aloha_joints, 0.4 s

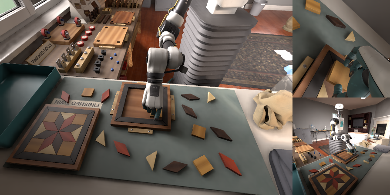R joints 27 31 81 26 -67 5, 566 -456 43, 0 0 -100, 99 -17 0, 28, tips 16 18 107, 16 76 108, 6 45 63, -10 43 56, -22 41 51. Torso joints 269. Base. Camera 886 -529 538, -63 6 -77, 8 100 1
[0.469, 0.537, 1.419, 0.456, -1.165, 0.095, 0.29, 0.016, 0.018, 0.107, 0.016, 0.076, 0.108, 0.006, 0.045, 0.063, -0.010, 0.043, 0.056, -0.022, 0.041, 0.051, 0.269, 0.000, 0.000, 0.000]

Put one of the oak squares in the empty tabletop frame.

[0.463, 0.535, 1.410, 0.456, -1.148, 0.094, 0.13, 0.017, 0.032, 0.104, 0.018, 0.063, 0.103, 0.006, 0.044, 0.064, -0.010, 0.042, 0.056, -0.021, 0.041, 0.052, 0.269, 0.000, 0.000, 0.000]
